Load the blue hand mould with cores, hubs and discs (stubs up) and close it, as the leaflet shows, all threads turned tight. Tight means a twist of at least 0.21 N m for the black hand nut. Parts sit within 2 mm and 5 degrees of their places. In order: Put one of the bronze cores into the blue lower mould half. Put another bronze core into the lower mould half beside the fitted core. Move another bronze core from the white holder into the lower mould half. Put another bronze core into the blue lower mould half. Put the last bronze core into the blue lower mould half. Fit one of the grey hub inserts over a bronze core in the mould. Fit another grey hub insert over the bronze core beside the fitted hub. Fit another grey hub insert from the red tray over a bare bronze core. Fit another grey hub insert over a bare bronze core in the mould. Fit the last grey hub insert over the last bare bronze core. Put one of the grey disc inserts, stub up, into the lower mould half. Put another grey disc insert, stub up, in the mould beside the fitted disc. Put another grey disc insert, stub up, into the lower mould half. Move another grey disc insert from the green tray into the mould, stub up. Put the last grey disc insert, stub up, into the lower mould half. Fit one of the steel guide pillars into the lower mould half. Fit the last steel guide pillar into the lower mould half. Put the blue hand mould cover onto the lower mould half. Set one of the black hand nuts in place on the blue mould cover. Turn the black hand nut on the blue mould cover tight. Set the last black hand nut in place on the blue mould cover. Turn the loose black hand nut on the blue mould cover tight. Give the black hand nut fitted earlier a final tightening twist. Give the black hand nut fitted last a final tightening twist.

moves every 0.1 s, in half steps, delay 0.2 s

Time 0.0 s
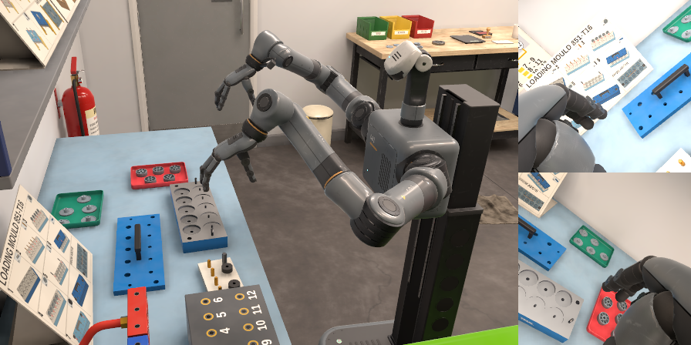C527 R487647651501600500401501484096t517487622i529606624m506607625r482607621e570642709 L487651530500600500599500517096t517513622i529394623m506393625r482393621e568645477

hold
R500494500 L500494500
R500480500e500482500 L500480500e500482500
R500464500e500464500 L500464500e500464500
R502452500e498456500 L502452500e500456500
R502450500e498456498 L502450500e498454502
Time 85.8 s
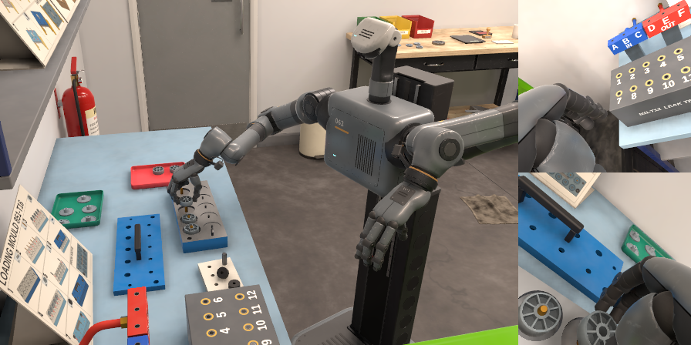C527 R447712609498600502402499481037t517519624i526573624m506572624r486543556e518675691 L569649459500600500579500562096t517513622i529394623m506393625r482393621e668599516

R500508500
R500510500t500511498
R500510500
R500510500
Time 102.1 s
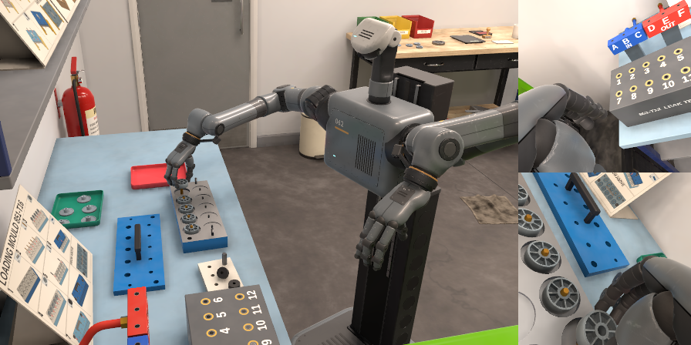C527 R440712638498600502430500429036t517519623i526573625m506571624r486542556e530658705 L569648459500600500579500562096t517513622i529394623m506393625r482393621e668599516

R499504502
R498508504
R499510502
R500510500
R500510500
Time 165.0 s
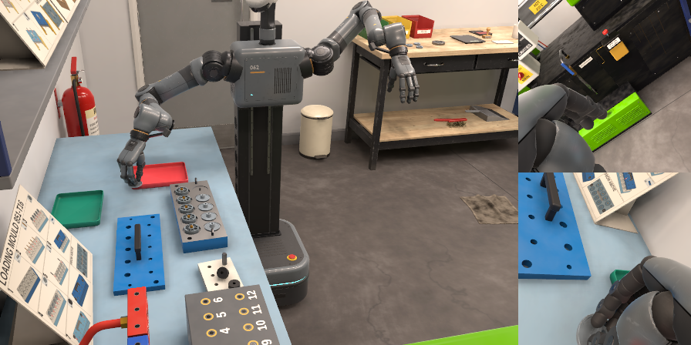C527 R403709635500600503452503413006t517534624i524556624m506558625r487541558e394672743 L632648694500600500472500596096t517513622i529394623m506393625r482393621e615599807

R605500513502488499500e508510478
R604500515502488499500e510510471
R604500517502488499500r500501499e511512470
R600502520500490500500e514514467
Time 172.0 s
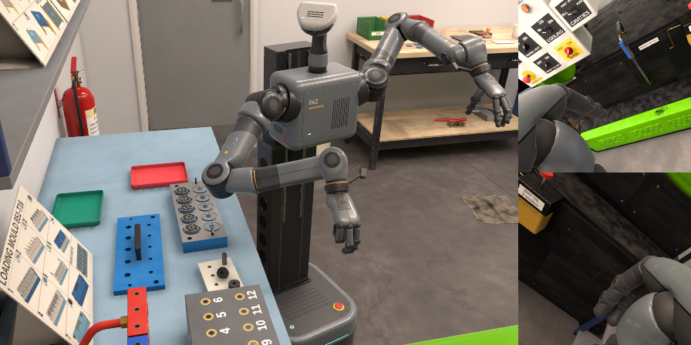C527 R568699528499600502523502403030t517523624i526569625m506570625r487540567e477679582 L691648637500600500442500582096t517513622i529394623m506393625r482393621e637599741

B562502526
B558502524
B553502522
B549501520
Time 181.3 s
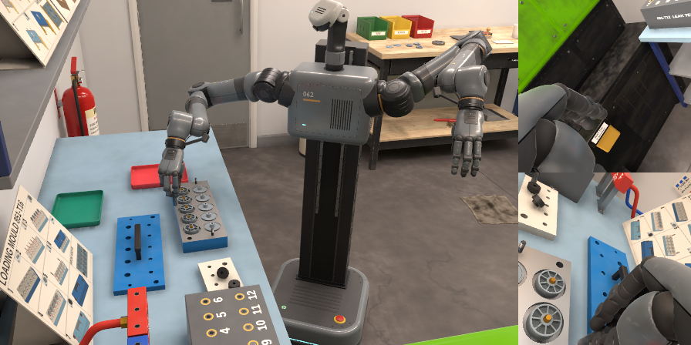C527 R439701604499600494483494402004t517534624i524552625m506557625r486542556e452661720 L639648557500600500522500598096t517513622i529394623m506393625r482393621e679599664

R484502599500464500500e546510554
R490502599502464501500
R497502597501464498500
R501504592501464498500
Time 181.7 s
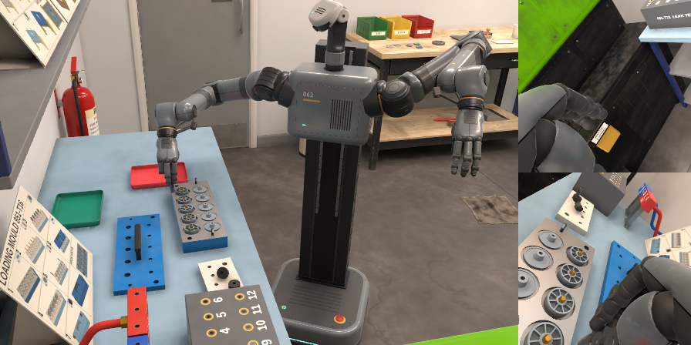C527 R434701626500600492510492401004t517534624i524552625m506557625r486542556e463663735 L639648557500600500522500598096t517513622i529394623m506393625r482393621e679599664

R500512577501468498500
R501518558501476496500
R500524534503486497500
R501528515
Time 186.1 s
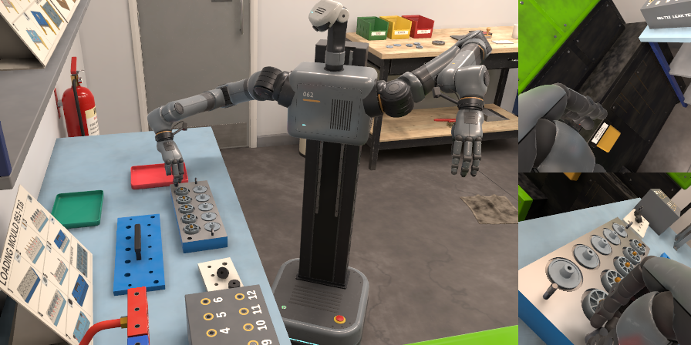C527 R433714650502600494541493409010t517532624i524556625m506560625r486542556e474668742 L639648557500600500522500598096t517513622i529394623m506393625r482393621e679599664

R492460460502502501500i500502499r500499506
R486474430502504501500r500499505
R483492406500506500500m500500499r500499504
R483498395500506500500e437482435
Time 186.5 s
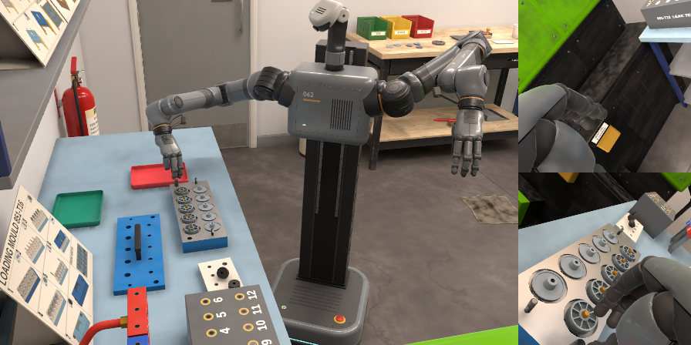C527 R433706646502600494541494409026t517526624i526569625m506568625r487541562e470666740 L639648557500600500522500598096t517513622i529394623m506393625r482393621e679599664

R487498394501506503500r500500501
R496498393501508503500r500500501
R502498394499508502500
R507500393499506502500
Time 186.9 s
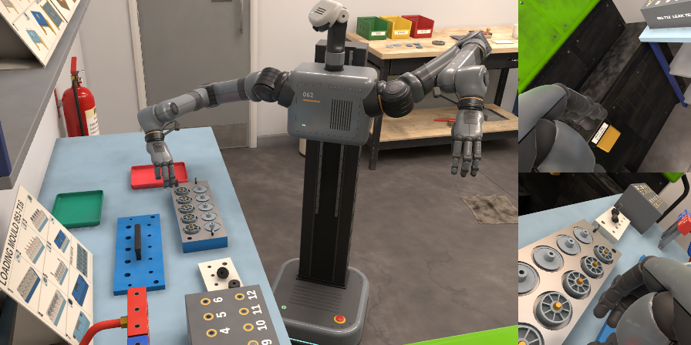C527 R429705624502600496537495407026t517526624i525568625m506568624r487540566e456663726 L639648557500600500521500598096t517513622i529394623m506393625r482393621e679599664

R511500393499506502500
R517500395500506500500
R523500395498506499500
R531500396497506501500
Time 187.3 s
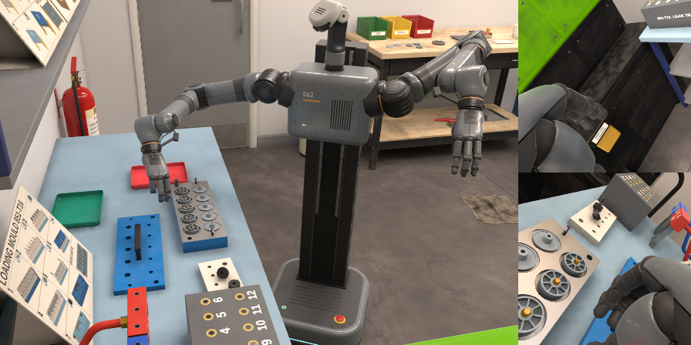C527 R430705600501600497533497406026t517526624i525568625m506568624r487540567e447659708 L639648557500600500521500598096t517513622i529394623m506393625r482393621e679599664

R537500398499504502500
R541500400500504500500
R544500401500506500500
R550502403499506502500
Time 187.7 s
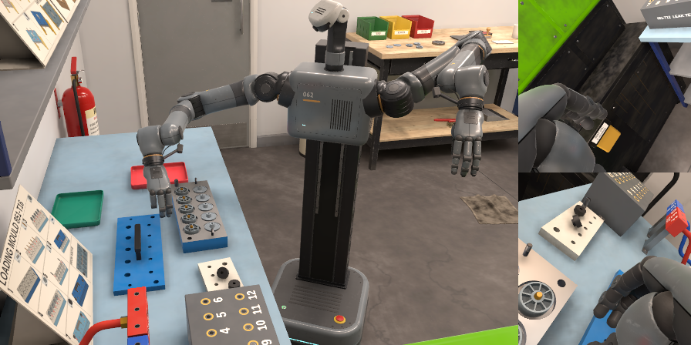C527 R436705578501600498529498404026t517526624i525568625m506568624r487540567e444662688 L639648557500600500522500598096t517513622i529394623m506393625r482393621e679599664

R556502406499504502500
R561500408500504500500
R565500409500504500500
R568502413499504502500
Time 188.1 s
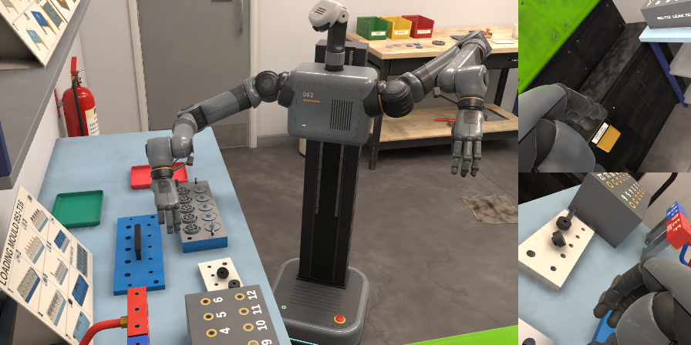C527 R447705557500600498525498403026t517526624i525568625m506568624r487540567e448667668 L639648557500600500522500598096t517513622i529394623m506393625r482393621e679599664

R571504416499504502500
R574506419498504499500
R577506422498504499500
R580508426500504500500
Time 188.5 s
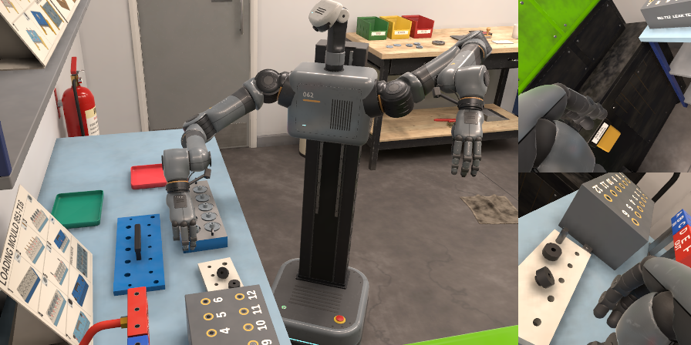C527 R461705537500600499522499402026t517526624i525568625m506568624r487540567e456668649 L639648557500600500521500598096t517513622i529394623m506393625r482393621e679599664

R583508429499504502500
R585510430499504502500
R584512432500504500500
R579516440500504500500
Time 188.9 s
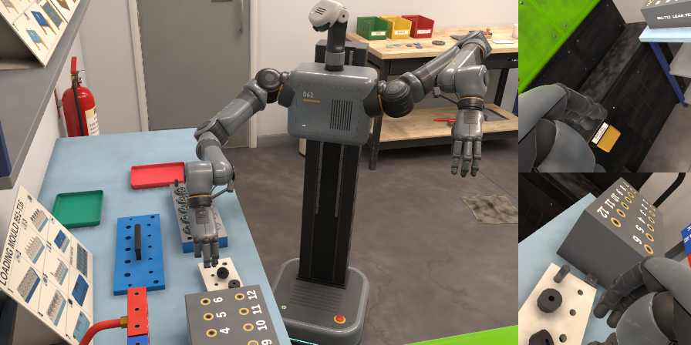C527 R478707521500600500519500402026t517526624i525568625m506568624r487540567e468667633 L639648557500600500521500598096t517513622i529394623m506393625r482393621e679599664

R566522450
R539528470
R515528489
R503518497
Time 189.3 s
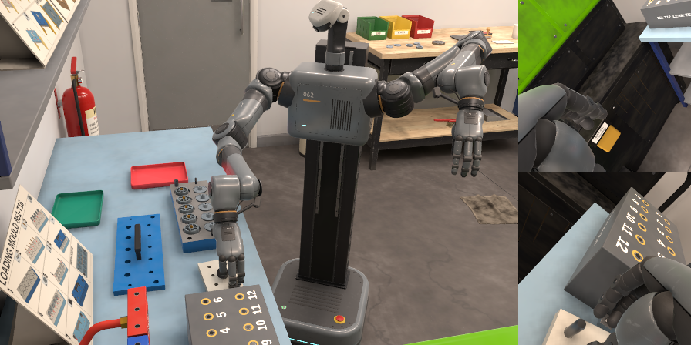C527 R494710508500600500516500401026t517526624i525568625m506568624r487540567e485663621 L639648557500600500521500598096t517513622i529394623m506393625r482393621e679599664

R500506500500502500500
hold
hold
hold
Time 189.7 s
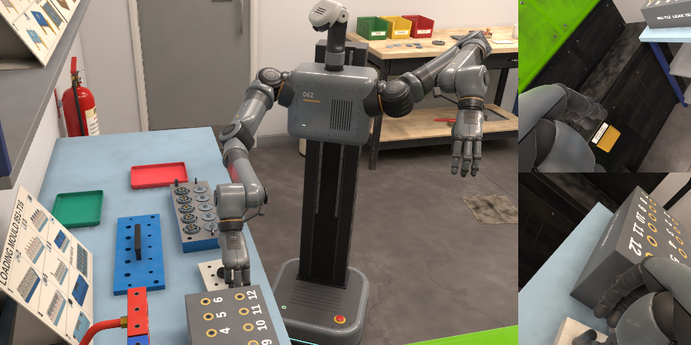C527 R496714506500600500516500401026t517526624i525568625m506568624r487540567e488663619 L639648557500600500521500598096t517513622i529394623m506393625r482393621e679599664

hold
R502506501t500505500i499495500m500496500
R505512504498500499500
R505516504t500505500i499494500m500496500
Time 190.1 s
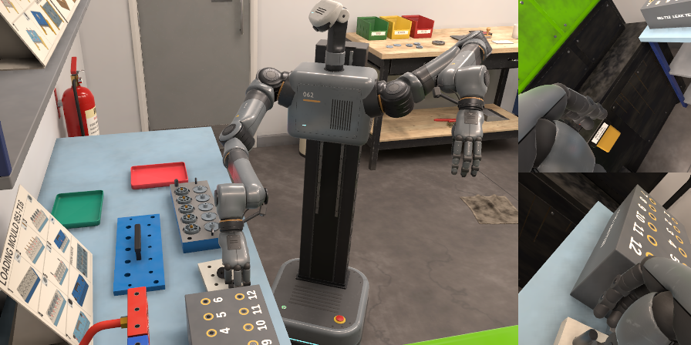C527 R496714506500600500515500401025t517526624i525568625m506568624r487540567e488663619 L639648557500600500522500598096t517513622i529394623m506393625r482393621e679599664

R502518501t500505500i499494500m500496500
R502516501t500505500i499494500m500496501
R502514501t500505500i499494500m500496501
R500508500t500505500i499494500m500495500
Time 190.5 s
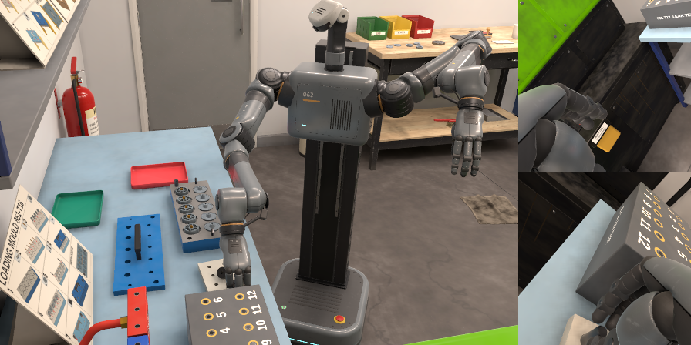C527 R497718507500600500515500401013t517532624i525560625m506562624r487540567e488665620 L639648557500600500522500598096t517513622i529394623m506393625r482393621e679599664

Rt499500500i499494500
Rt500504499i500498499
Rt501509497i500497498m500496498r500500498
R498492499t501513496r500500497
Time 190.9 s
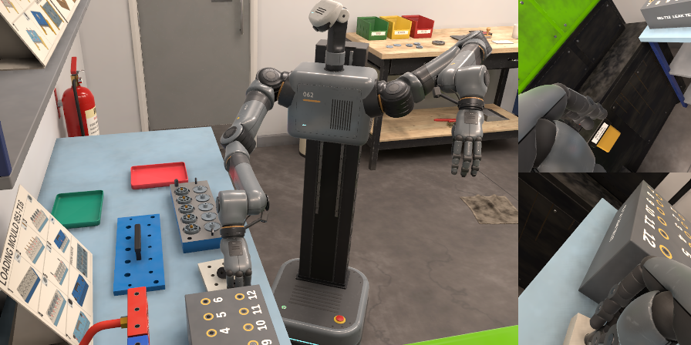C527 R497719507500600499515499401006t517534624i524554626m506559625r487540567e489665620 L639648557500600500522500598096t517513622i529394623m506393625r482393621e679599664

R500484500t501511496i500497498m500495497
R500474500t501511497i500495499m500493497r500500497
R499468504r500500497
R494454510500498500500m500492497e470490512
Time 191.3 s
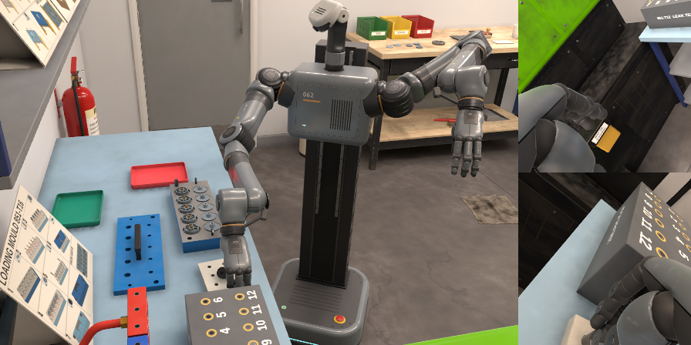C527 R497717507500600500515500401004t517537623i524554624m506560625r487540564e489665620 L639648556500600500522500598096t517513622i529394623m506393625r482393621e679599664

R484446524500496500500i500496498r500500497
R469448546498490499500
R455454566498486499500
R446458578498484499500r500501498
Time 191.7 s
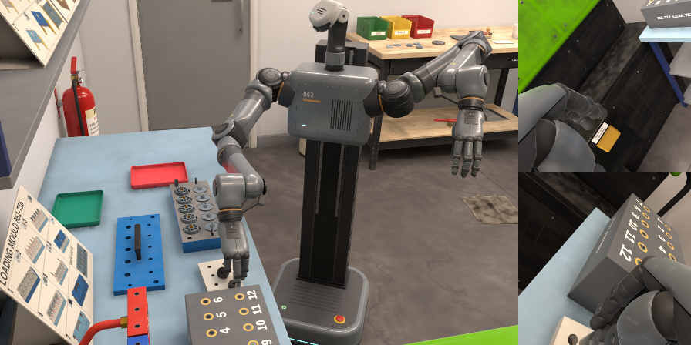C527 R495707510500600499518499402003t517537624i524553625m506559625r487540560e482664622 L639649556500600500521500598096t517513622i529394623m506393625r482393621e679599664

R448462581499484497500
R447470582499484497500
R445478582498484499500r500501498
R442488583498484499500
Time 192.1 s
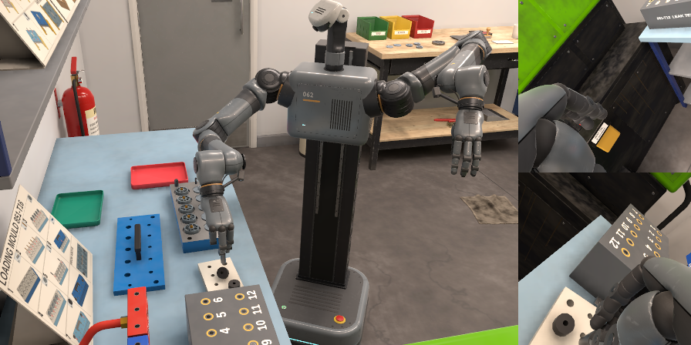C527 R483698527501600496529496404003t517537624i524553624m506559625r487541558e465667636 L639648557500600500522500598096t517513622i529394623m506393625r482393621e679599664

R442496585501482498500
R442506585501482498500
R442512583498484499500e464494583
R443520581498484499500
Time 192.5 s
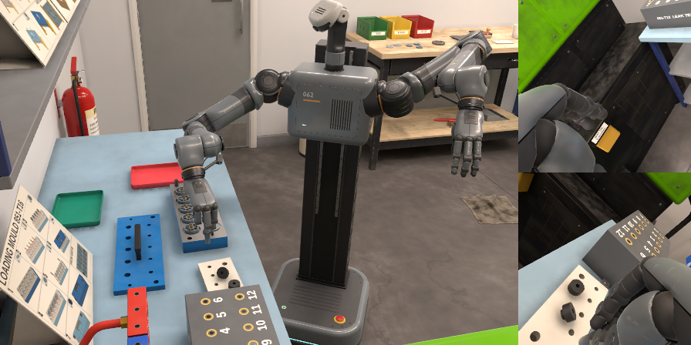C527 R471696545501600495541495409003t517537624i524553624m506559625r487542556e454668653 L639648557500600500522500598096t517513622i529394623m506393625r482393621e679599664

R446526580499484497500
R452534569499486497500
R460538553499488497500
R475534531
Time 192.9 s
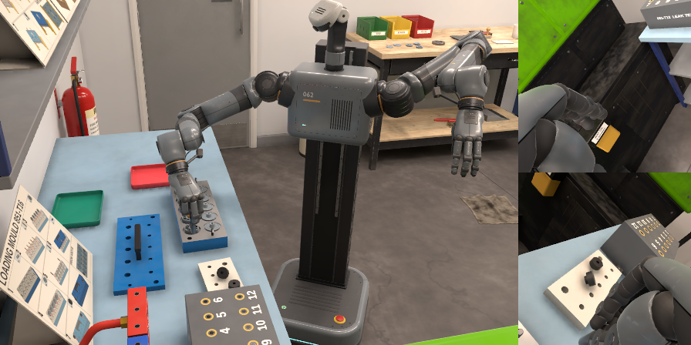C527 R459701563503600493551493414003t517537624i524553624m506559625r487542556e447667671 L639648557500600500522500598096t517513622i529394623m506393625r482393621e679599664

R491528512
R499516502502500501500
hold
hold
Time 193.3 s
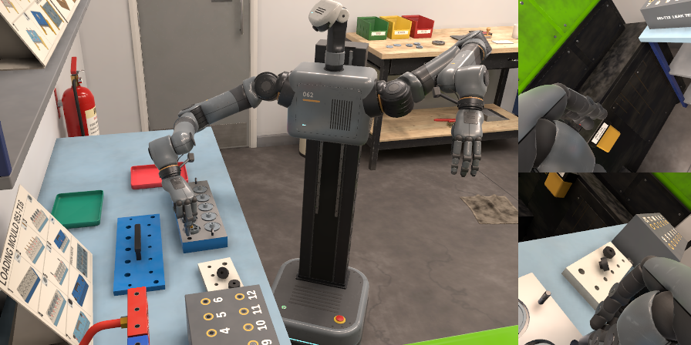C527 R455707569504600493554492416003t517537624i524553624m506559625r487542556e447669679 L639648557500600500522500598096t517513622i529394623m506393625r482393621e679599664

hold
R500500500
R503502499
R504504500
R504504500t500510496i500497499m500492496r500501500
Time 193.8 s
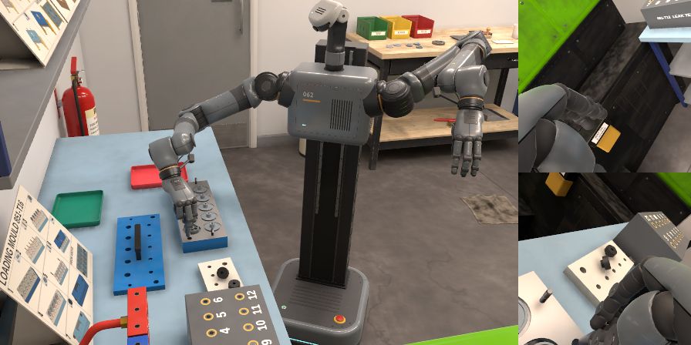C527 R455708569504600493554492416003t517537624i524553624m506559625r487542556e447669678 L639648557500600500522500598096t517513622i529394623m506393625r482393621e679599664

R504506500
R503508499
R500510500
R499510502
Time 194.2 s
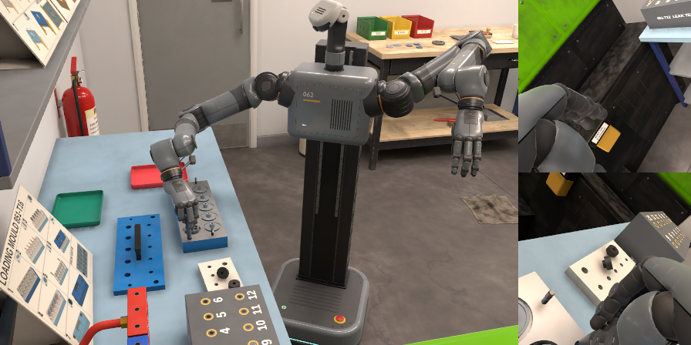C527 R456709568504600493554492416003t517537623i524553624m506559625r486543556e447669678 L639648557500600500521500598096t517513622i529394623m506393625r482393621e679599664

R500510500
R500512500
R500500500500500500500
hold
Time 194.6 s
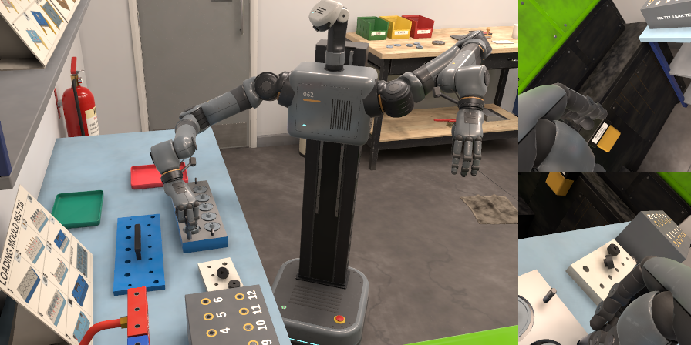C527 R456710568504600493554492416003t517537623i524553624m506559625r486543556e448670678 L639648557500600500522500598096t517513622i529394623m506393625r482393621e679599664

hold
hold
hold
hold
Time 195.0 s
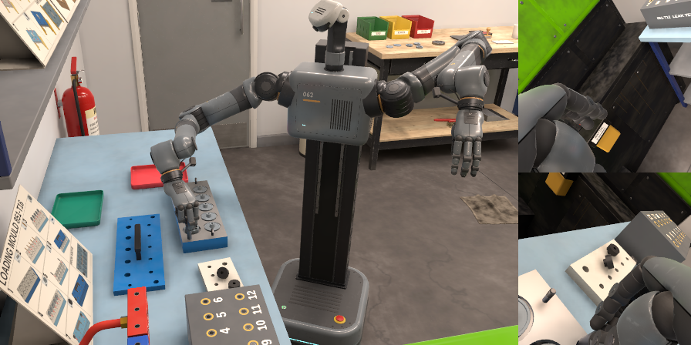C527 R456710568504600493554492416003t517537623i524553624m506559625r486543556e448670678 L639648557500600500522500598096t517513622i529394623m506393625r482393621e679599664

R498496499
R497490501
R500486500
R502488501
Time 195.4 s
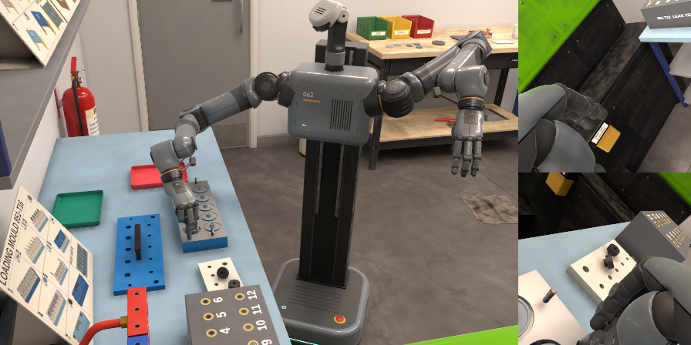C527 R455710568504600493554492416003t517537623i524553624m506559625r486543556e448670678 L639648557500600500522500598096t517513622i529394623m506393625r482393621e679599664

R500492500
hold
hold
hold
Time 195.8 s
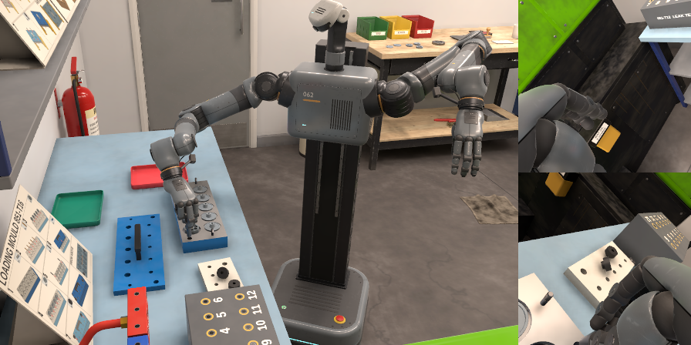C527 R455708569504600493554492416003t517537623i524553624m506559625r486543556e447669678 L639648557500600500522500598096t517513622i529394623m506393625r482393621e679599664

R502500501
R504502501501500503500
R503504503503500503500
R503504503
R504506501502498501500
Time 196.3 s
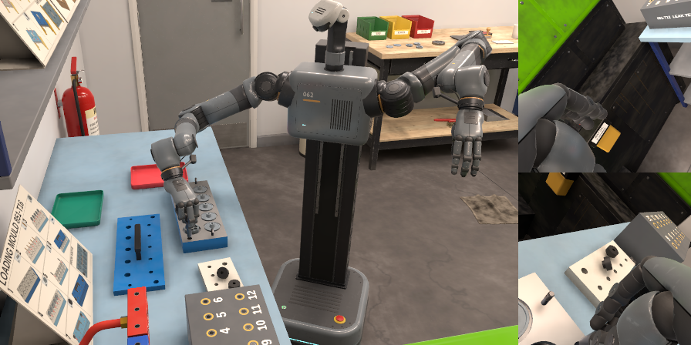C527 R456708569503600494554493416003t517537623i524553624m506559625r486543556e447669678 L639648557500600500522500598096t517513622i529394623m506393625r482393621e679599664

R502508501
R500508500
R500510500t500510497i500498499
R500510500
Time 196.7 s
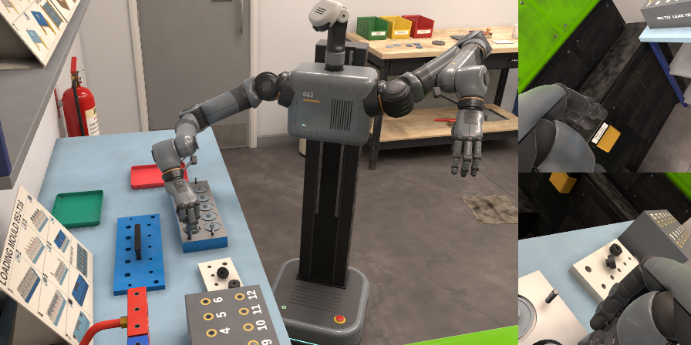C527 R456710569502600495555494417003t517537623i524553624m506559625r486543556e447669678 L639648557500600500522500598096t517513622i529394623m506393625r482393621e679599664

R499510502
R499510502
R500510500
R500508500
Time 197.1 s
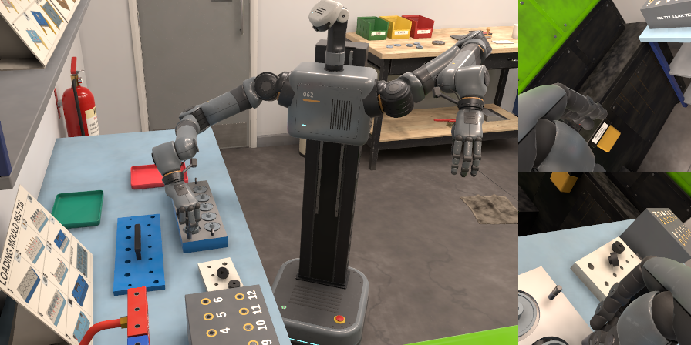C527 R456712569502600495555494417003t517537623i524553624m506559625r486543556e448670678 L639648557500600500522500598096t517513622i529394623m506393625r482393621e679599664

R500508500
R500510500
R500510500
R500510500
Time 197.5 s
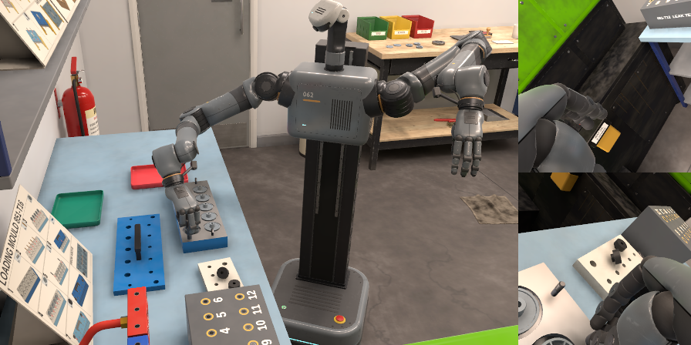C527 R456714569502600495555494417003t517537623i524553624m506559625r486543556e448671678 L639648557500600500522500598096t517513622i529394623m506393625r482393621e679599664

R500510500
R502506501
R502502501
hold
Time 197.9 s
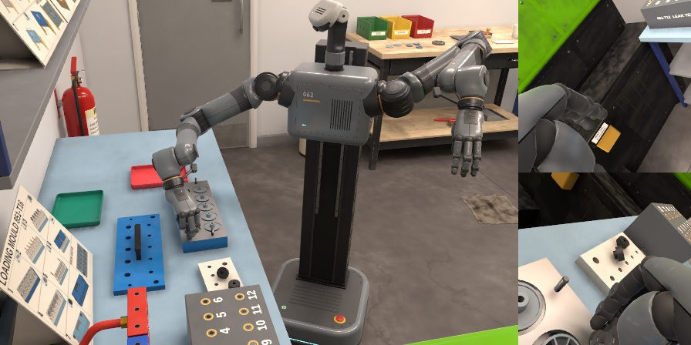C527 R456717569502600495555494417003t517537623i524553624m506559625r486543556e448672678 L639648557500600500522500598096t517513622i529394623m506393625r482393621e679599664

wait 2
Rt500508498i500499500m500494498
R500498500t500503499m500498499
Rt500499500i500501500m500501500
R500496500t500499500i500501500m500501500
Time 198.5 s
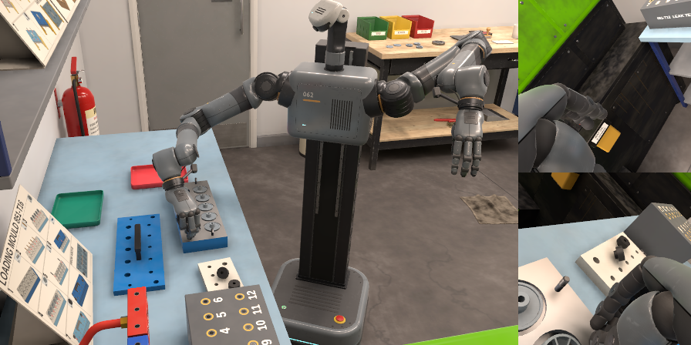C527 R456717569502600495555494417003t517537623i524553624m506559625r486543556e448672678 L639648557500600500522500598096t517513622i529394623m506393625r482393621e679599664

R500490500t500498500i500502500m500502500
R500482500t500498500i500503500
R500474500t500494500i501508500m500505499r500499502
R500470500500502500500t500489500i501514500m500510499r500499505
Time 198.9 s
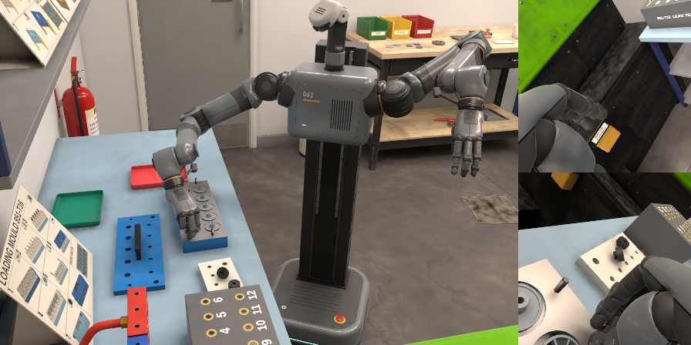C527 R456716569502600495555494417007t517535623i524555624m506561625r486543556e448672678 L639648557500600500522500598096t517513622i529394623m506393625r482393621e679599664

R493464497500506500500t500484500i502518501m500515500r500497506
R484460496500512500500t500487500i501515500r500498506
R484472496500522500500i501509500r500499505
R484488496502530501500r500500504
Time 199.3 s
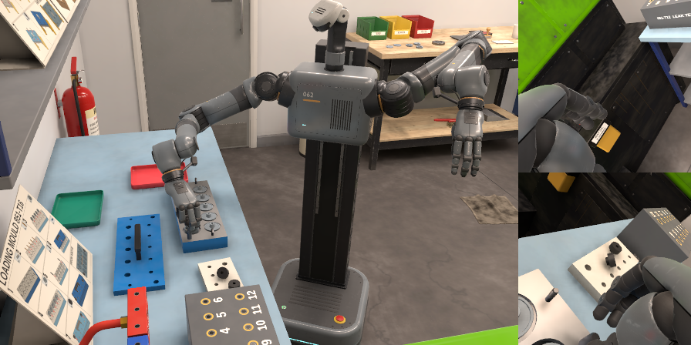C527 R455709569502600495553494416029t517524624i525568625m506571624r487541561e447669678 L639648557500600500522500598096t517513622i529394623m506393625r482393621e679599664

R482494497502534501500i500502500
R480496497500536500500t500499500
R479496494500536500500
R477496493500536500500
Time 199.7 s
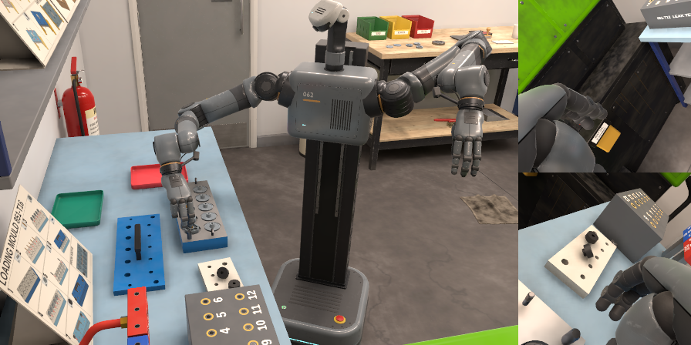C527 R451705568501600495534496406044t517517623i526577624m506578625r487540566e446668680 L639648557500600500522500598096t517513622i529394623m506393625r482393621e679599664

R476498495500536500500
R476500495500536500500
R476498495502536501500
R476498495502536501500
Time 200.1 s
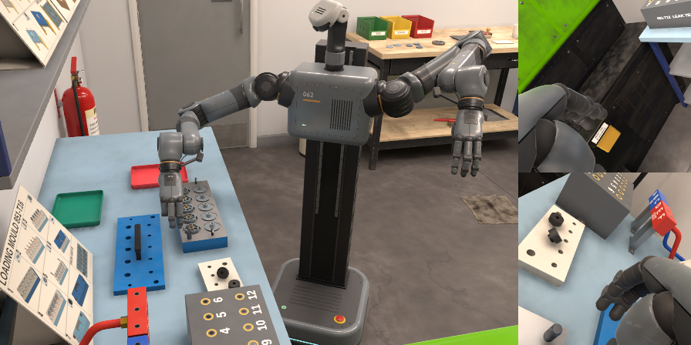C527 R446704567500600496507496400045t517516623i526577624m506578625r487540566e447668681 L639648557500600500522500598096t517513622i529394623m506393625r482393621e679599664

R474498494500536500500
R474498496500534500500
R475500497500534500500
R478500496500536500500
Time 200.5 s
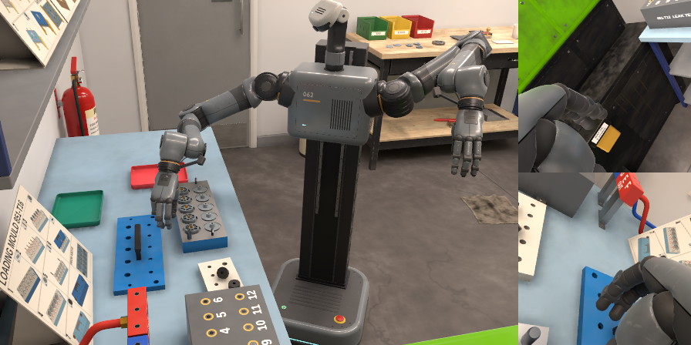C527 R441704565499600497479497402045t517516623i526577624m506578625r487540566e447670680 L639648557500600500522500598096t517513622i529394623m506393625r482393621e679599664

R475498497500536500500
R474498496500536500500
R475500497503536499500
R475500497503536499500
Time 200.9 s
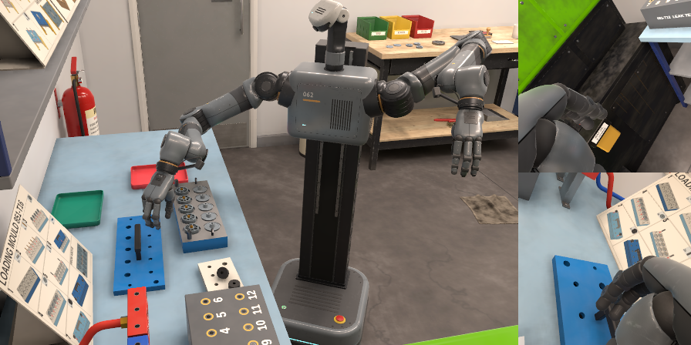C527 R435704565498600498454497411045t517516623i526577624m506578625r487540566e449672677 L639648557500600500522500598096t517513622i529394623m506393625r482393621e679599664

R475500497500536500500e504500478
R473500498500534500500
R473500498500534500500
R475498499500536500500
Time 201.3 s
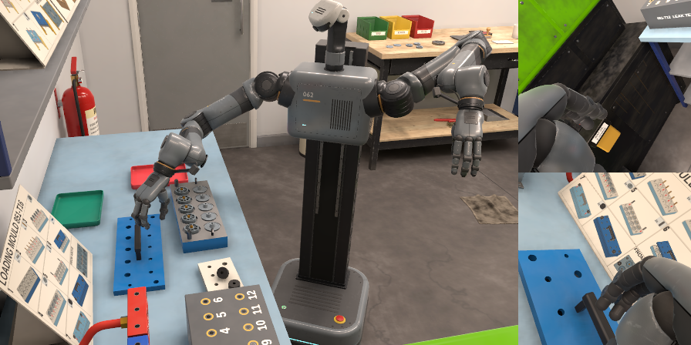C527 R429704564499600499431498428045t517516623i526578624m506578625r487540566e450673672 L639648557500600500522500598096t517513622i529394623m506393625r482393621e679599664

R475500499500536500500
R475502499501536498500
R477500500501536498500
R478502500500534500500
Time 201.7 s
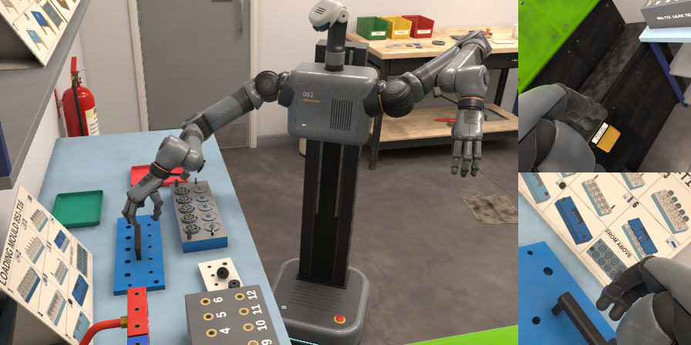C527 R424704564499600500414499449045t517516623i526578624m506578625r487540566e452674666 L639648557500600500522500598096t517513622i529394623m506393625r482393621e679599664

R481508499500530500500
R483514500500524500500
R485520501500514500500
R492522499
